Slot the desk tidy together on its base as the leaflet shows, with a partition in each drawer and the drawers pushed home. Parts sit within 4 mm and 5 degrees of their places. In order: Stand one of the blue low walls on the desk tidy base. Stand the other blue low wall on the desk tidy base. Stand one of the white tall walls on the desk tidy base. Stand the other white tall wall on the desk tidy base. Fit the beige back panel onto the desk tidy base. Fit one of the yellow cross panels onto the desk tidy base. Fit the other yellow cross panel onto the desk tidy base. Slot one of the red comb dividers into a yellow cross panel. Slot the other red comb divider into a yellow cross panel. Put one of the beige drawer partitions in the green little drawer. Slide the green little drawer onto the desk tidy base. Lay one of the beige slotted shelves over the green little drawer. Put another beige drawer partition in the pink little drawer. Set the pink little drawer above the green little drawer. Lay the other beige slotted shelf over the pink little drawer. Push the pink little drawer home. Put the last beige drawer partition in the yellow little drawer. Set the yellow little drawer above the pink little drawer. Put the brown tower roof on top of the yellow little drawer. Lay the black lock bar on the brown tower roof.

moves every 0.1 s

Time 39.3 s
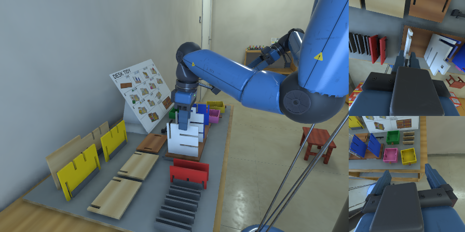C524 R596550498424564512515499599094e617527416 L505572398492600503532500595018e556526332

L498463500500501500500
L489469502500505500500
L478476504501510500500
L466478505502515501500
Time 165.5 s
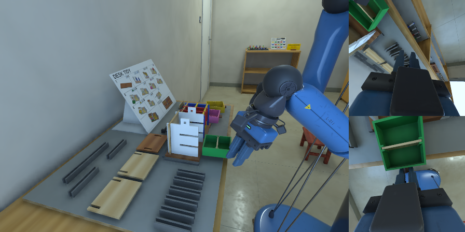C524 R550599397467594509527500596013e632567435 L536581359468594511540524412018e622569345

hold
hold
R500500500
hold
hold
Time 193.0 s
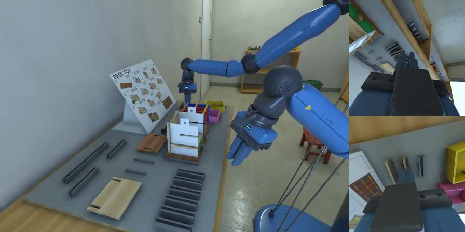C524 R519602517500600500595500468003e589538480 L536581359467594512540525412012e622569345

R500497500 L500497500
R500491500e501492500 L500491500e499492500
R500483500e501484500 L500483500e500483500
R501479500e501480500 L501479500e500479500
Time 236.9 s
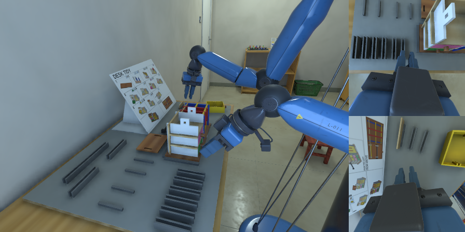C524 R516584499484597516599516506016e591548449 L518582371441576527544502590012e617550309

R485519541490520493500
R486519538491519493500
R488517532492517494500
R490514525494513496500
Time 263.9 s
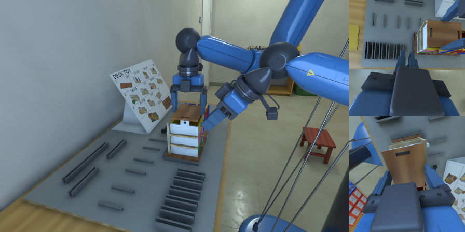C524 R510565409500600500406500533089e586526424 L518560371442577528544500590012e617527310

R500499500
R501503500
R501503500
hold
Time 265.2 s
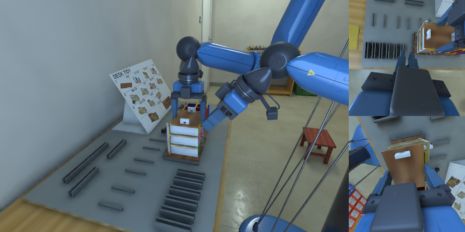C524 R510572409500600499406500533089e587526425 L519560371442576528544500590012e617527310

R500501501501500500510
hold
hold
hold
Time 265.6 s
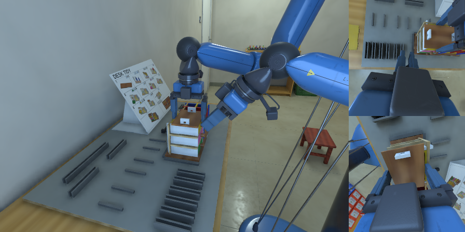C524 R510572409500600500406500533094e588526425 L518560371442577528544500590012e617527310

R500492500
R500479500
R500478499
R501489499
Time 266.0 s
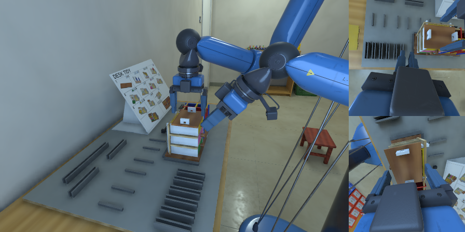C524 R510565409499600500406500533094e586526424 L518560371442577528544500590012e617527310

hold
R500500501
hold
hold
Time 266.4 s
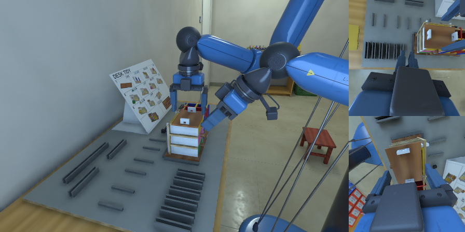C524 R510565409500600500406500533094e586526424 L518560371442577528544500590012e617527310

R488496509500499500460
R474494520500499500460
R465498528501499500460
R461506534
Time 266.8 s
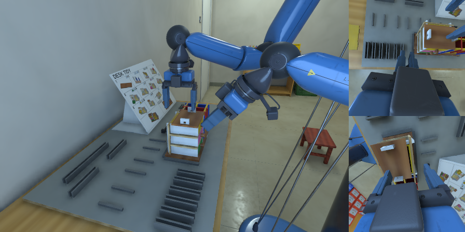C524 R501564417500600500405500532080e578522426 L519560371442576528544500590012e617527310

R463515536500499501460
R468524536499498501466
R477534532
R484540527500501501500
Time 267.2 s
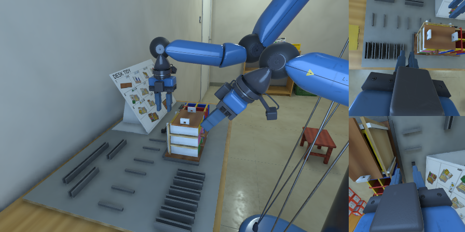C524 R487574433500600499405500530032e567516432 L518560371442577528544500590012e617527310

R490541521
R495537514501502501500
R498526507
R499513502
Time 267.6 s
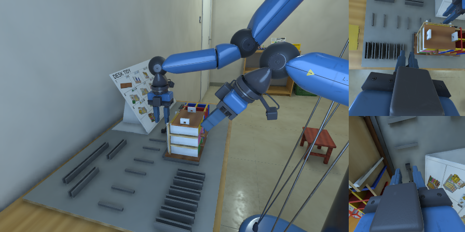C524 R484590440500600500405500532032e562512435 L518560371442577528544500590012e617527310

R500505501
R500501500500500500500
R500500500
hold
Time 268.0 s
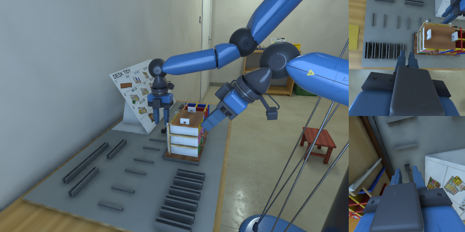C524 R484591440500600500405500532032e561511435 L518560371442577528544500590012e617527310

R501501500
R500505500e500505500 L500505500e500505500
R500511500e500511500 L500511500e500511500
R500513500e500514500 L500513500e500514500
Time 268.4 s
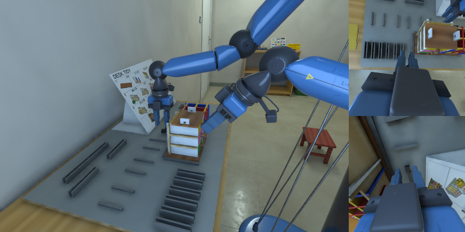C524 R484593440500600500405500532032e561514435 L518561371442577528544500590012e617530310

R500509500e501511500 L500509500e500510500
hold
hold
hold
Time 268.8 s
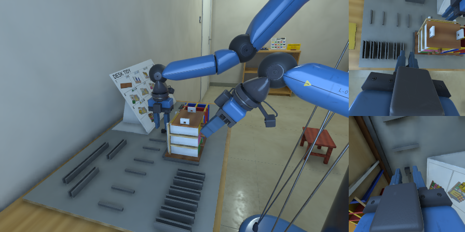C524 R484596440500600500405500532032e562517435 L518564371442576528544500590012e617532310

hold
hold
R500506499
R500513499
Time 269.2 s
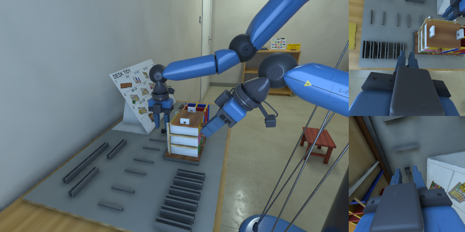C524 R484597440500600500405500532032e561516435 L518565371442577528544500590012e617532310

R500514500
R500512500
R500507500
hold
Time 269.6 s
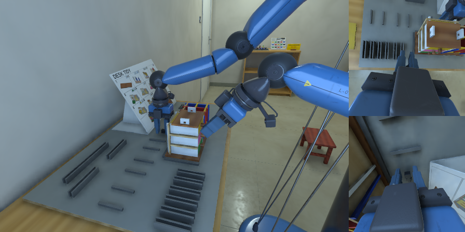C524 R484603440500600500405500532032e558514435 L518565371442577528544500590012e617532310

hold
hold
R500500500500500500468
hold
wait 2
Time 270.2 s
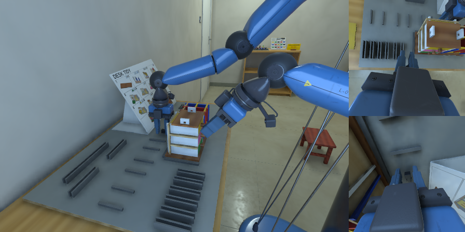C524 R484603440500600500405500532032e558514435 L518565371442577528544500590012e617532310

hold
hold
hold
hold
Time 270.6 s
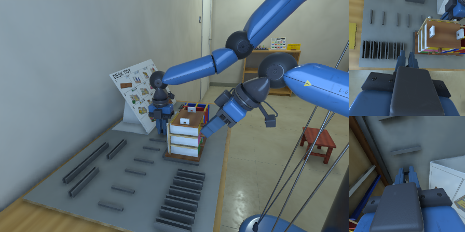C524 R484603440500600500405500532015e558514435 L518565371442577528544500590012e617532310

R500495498
R500487494
R498479483501501500500
R496473469501502501500
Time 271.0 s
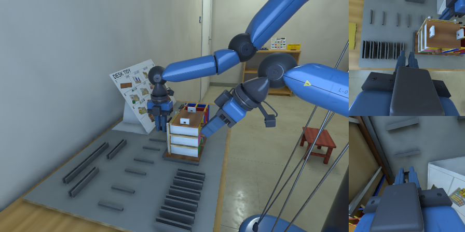C524 R484597436500600501405499533015e561516433 L518565371442577528544500590012e617532310

R495471460501501501500
R494470458502501500500
R493469458502502500500
R495469458502501500500
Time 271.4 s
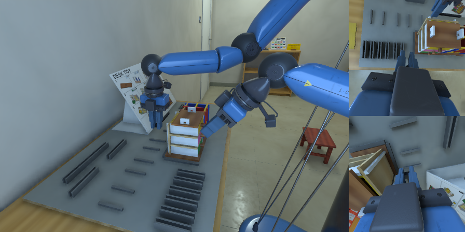C524 R480582416498600504406497535015e560515425 L518565371442577528544500590012e617532310

R496469458
R498469458501501500500
R501469457501501500500
R504471456501500499500
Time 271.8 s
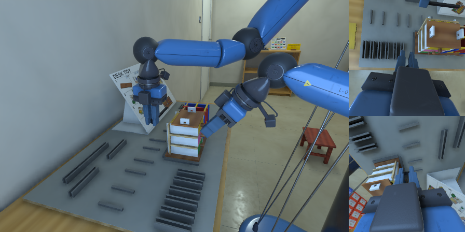C524 R479570399498600506407496536015e557511415 L518565371442577528544500590012e617532310

R508475455
R514481454499499499500
R520489454498498499500
R526499455497498499500
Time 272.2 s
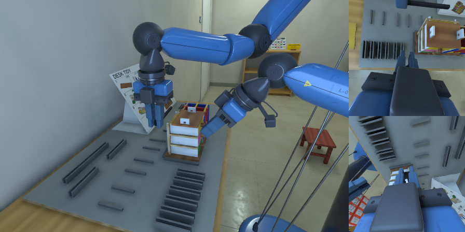C524 R485562376500600505406498534015e558509406 L518565371442577528544500590012e617532310

R528509461497499499500
R525516470497499500500
R518516481497499500500
R509510493
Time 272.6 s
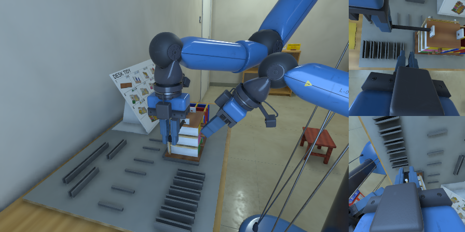C524 R495568364500600501406500533015e564513402 L519565371442576528544500590012e617532310

R502505500
R500502501
R500501500
hold
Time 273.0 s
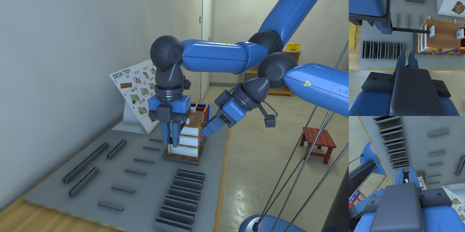C524 R495569364500600500406500533015e565513402 L518565371442577528544500590012e617532310

hold
hold
R500502501
R500504503
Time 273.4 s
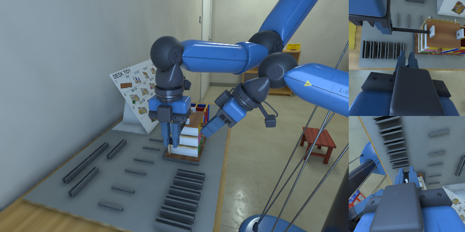C524 R495569364500600500406500533015e565513402 L518565371442577528544500590012e617532310

R501503505
R502501505
R502500504
R501500503
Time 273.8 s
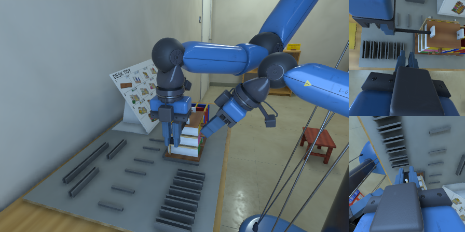C524 R495570366500600501406500533015e566514403 L518565371442577528544500590012e617532310

hold
hold
hold
hold
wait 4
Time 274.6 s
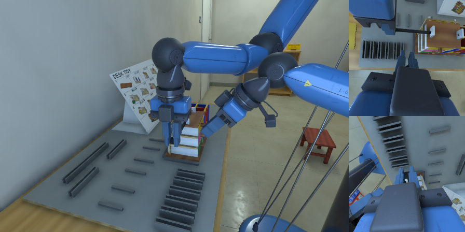C524 R495570366500600501406500533015e566515403 L518565371442577528544500590012e617532310

hold
hold
R503500508499500500500
R505499517
R507499521
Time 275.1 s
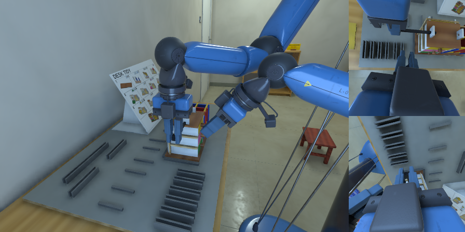C524 R497570371500600500406500533015e568517406 L518565371442577528544500590012e617532310

R507499522
R507500522500500500500
R507500522
R507499522499500500500
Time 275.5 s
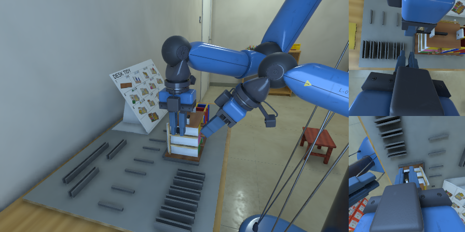C524 R500569381499600499406500533015e573522411 L518565371442577528544500590012e617532310

R507499521
R506500519
R505500516
R503500512
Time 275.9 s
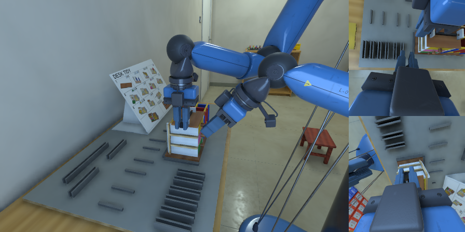C524 R503569388499600498406500533015e577525416 L518565371442577528544500590012e617532310

R502500507
R501500504
hold
R501500501
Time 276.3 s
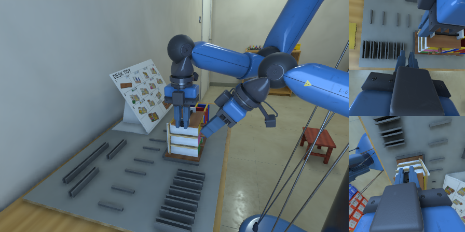C524 R503569390500600498406500533015e578526417 L518565371442577528544500590012e617532310

hold
hold
R500499500
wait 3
R501500505
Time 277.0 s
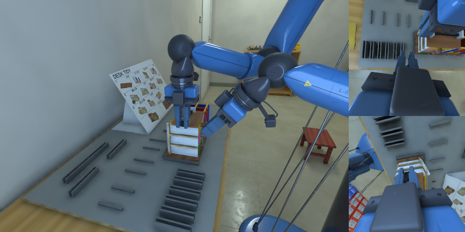C524 R504569390500600498406500533015e578526417 L518565371442577528544500590012e617532310

R503500509501500500500
R503500507
R501500503
hold
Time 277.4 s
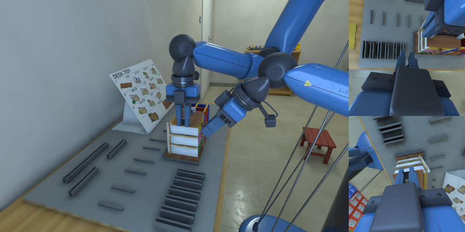C524 R505569393500600499406500533015e579527418 L518565371442577528544500590012e617532310

hold
hold
hold
R500500500500500500517
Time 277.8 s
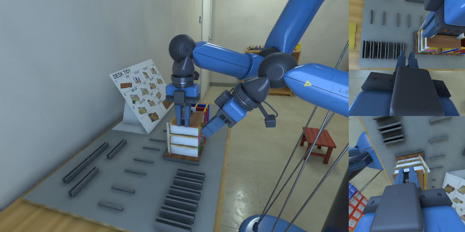C524 R504569393500600499406500533015e579527418 L518565371442577528544500590012e617532310

hold
hold
hold
hold
hold
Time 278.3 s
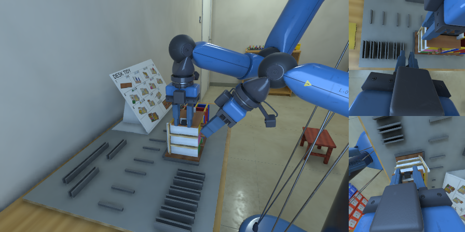C524 R504570393500600499406500533032e579527418 L518565371442577528544500590012e617532310

R500491500500500502500 L506497493
R500475500501501505500 L517494480
R504465500503501511500 L523493473
R512464500506500517500 L523493474
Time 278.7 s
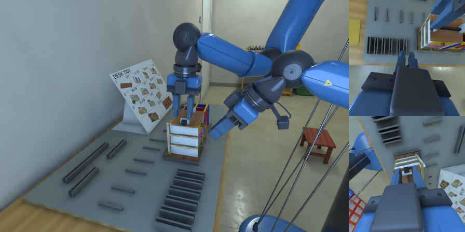C524 R504562393494600501406494534032e581528418 L523563365442577528544500590012e626529307

R519468499507500519500 L518494479
R521475499506500516500 L511496486
R517483500504499511500 L505498493
R511491500502499507500
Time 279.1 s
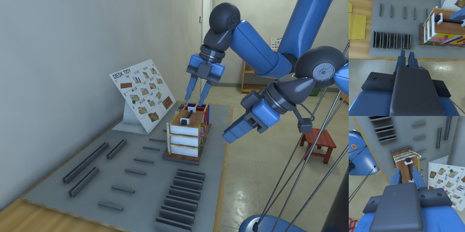C524 R513549392467594510411466531032e594533418 L530561357442576528544500590012e635524307

R505496500501500504500
L499500500
hold
hold
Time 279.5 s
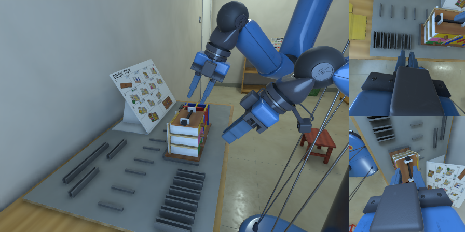C524 R514548392464593511413462531032e596533419 L529561357442577528544500590012e635524307

hold
hold
R500500500
hold
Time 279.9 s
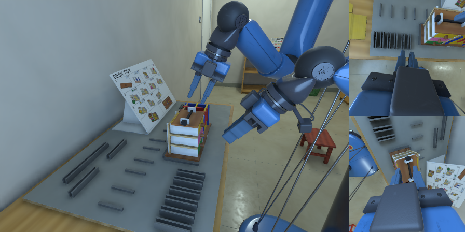C524 R514548392464593511413462531032e596533419 L529561357442577528544500590012e635524307

hold
hold
hold
hold
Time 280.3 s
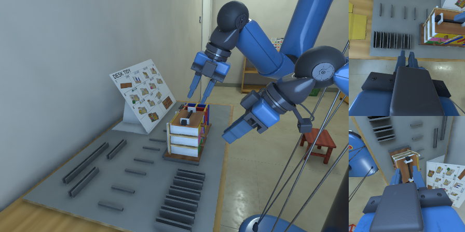C524 R514548392464593511413462531032e596533419 L529561357442577528544500590012e635524307

hold
hold
hold
hold
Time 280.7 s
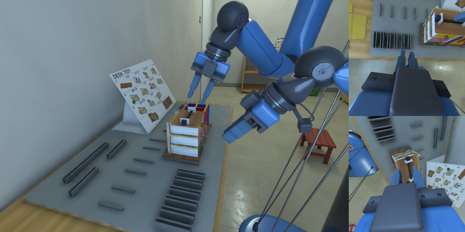C524 R514548392464593511413462531032e596533419 L529561357442577528544500590012e635524307

done
